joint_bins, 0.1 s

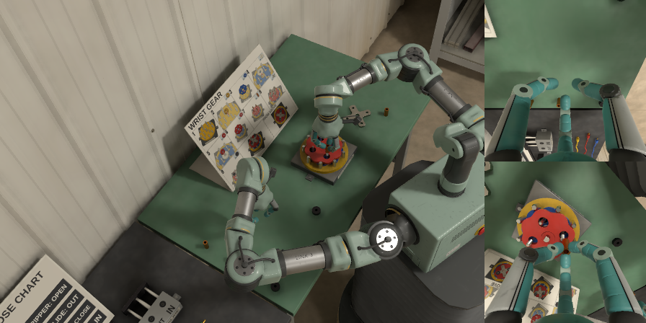R joints 103 5 -90 91 -112 110 114, 445 62 138, -1 0 -100, -45 89 0, 9, tips 0 -11 146, 12 7 146, -11 7 146. L joints 118 73 -107 120 -117 115 -121, 381 380 125, 0 0 -100, -62 -78 0, 26, tips 0 21 146, 18 -11 147, -18 -10 146. Torso joints 309. Base. Camera -390 770 1676, 51 -24 -82, -56 -82 -11

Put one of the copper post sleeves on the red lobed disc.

128 128 128 128 128 128 128 0 128 128 128 128 128 128 128 128 128 128 128 128 128 128 128 128 46 128 128 128 128 128 128 128 128 128 128 128 128 128
